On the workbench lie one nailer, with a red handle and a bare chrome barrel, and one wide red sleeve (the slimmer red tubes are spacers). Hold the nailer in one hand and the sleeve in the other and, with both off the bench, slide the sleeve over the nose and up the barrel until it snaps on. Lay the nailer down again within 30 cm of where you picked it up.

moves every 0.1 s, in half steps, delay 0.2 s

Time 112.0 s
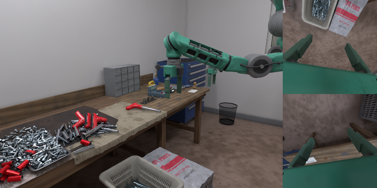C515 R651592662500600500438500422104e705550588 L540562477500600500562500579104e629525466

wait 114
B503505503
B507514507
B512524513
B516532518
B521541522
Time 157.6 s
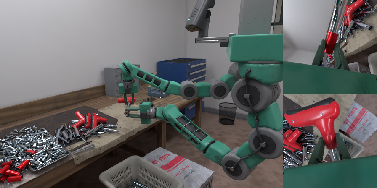C515 R480594540500598521600500499034e567566522 L474589497403504523504600500026e594613412

hold
L497500501
L499502502
hold
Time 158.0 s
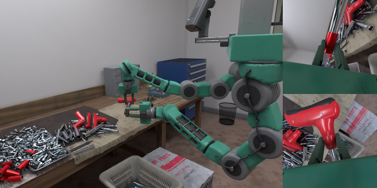C515 R480594540500598521600500498034e567566522 L474589497403504524504600500026e594613413

L502502501
hold
L504500502
L504498502
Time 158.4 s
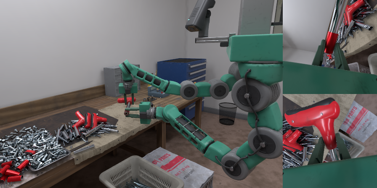C515 R480594540500598521600500498034e567566522 L474589497403503524504600500026e594613413

L502496501
L499496502
L497496501
hold
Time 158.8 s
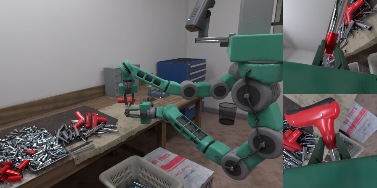C515 R480594540500598521600500499034e567566522 L474589497403504523504600500026e594613413

L498498504
L501500507
hold
hold
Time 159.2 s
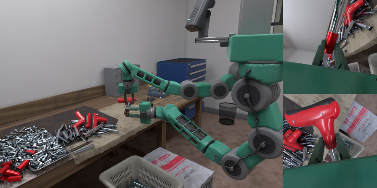C515 R479594540500598520600500498034e567566522 L474589497403504524504600500026e594613413

hold
L500500500
hold
hold
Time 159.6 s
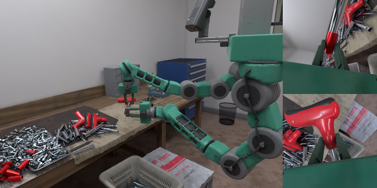C515 R480594540500598521600500498034e567566522 L474589498403504523504600500026e593613413

hold
L500500513
L501500530
L501500547
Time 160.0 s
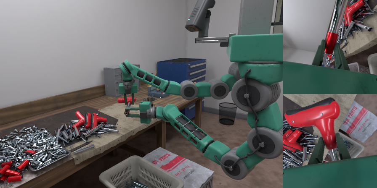C515 R480594540500598521600500498034e567566522 L474589498403504524504600500026e593613413

L499498560
L501498565
L501500565
L501500565
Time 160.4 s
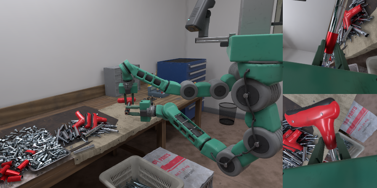C515 R480594540500598521600500498034e567566522 L474589506403503523504600500026e590613418

L501498565
L501498556
L501498547
L501500534
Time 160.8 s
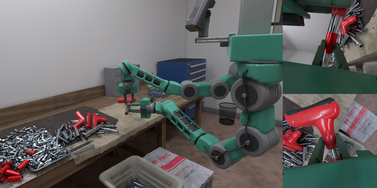C515 R480594540500598521600500498034e567566522 L474589519403503523504600500026e586611427

L500500527
L500500522
L499498524
L499498529
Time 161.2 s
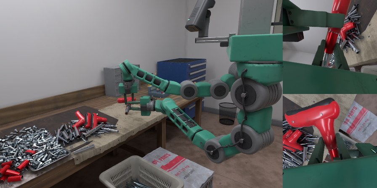C515 R479594541500598521600500498034e567566522 L475589526403503523504600500026e583609432

L500498531
L500498531
L501498530
R499498470
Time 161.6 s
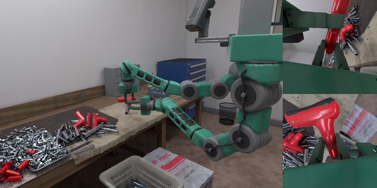C515 R480594543500597523600500497034e567566523 L474589529403504522504600501026e582608435

hold
hold
hold
hold
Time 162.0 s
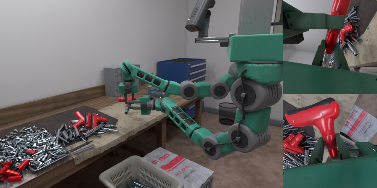C515 R480594544500597524600500497034e567566523 L474589530402504521504600501026e582608436

L501498516
L501498507
L502498496
L501498489
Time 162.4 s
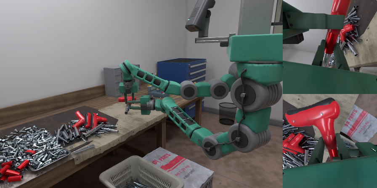C515 R480594544500597524600500497034e567566523 L474589530402504521504600501026e582608436

L501498485
L501498485
L502498487
L500498491
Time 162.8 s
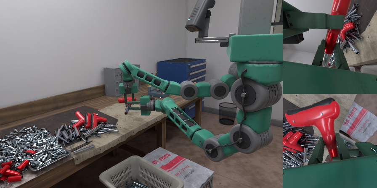C515 R480594541500598522600500497034e567566522 L474589527403504522504600500026e583609433

L501498494
hold
hold
hold
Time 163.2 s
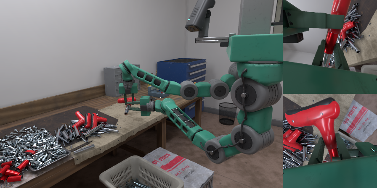C515 R480594539501598521600500497034e567566521 L474589525403504523504600500026e583609432

hold
hold
hold
hold
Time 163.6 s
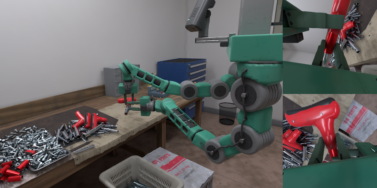C515 R480594539501598520600500497034e567566521 L474589525403504523504600500026e583609432

hold
hold
hold
hold
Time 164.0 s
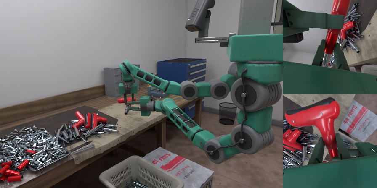C515 R480594539501598520600500497034e567566521 L474589525403504523504600500026e583609432

hold
hold
hold
hold
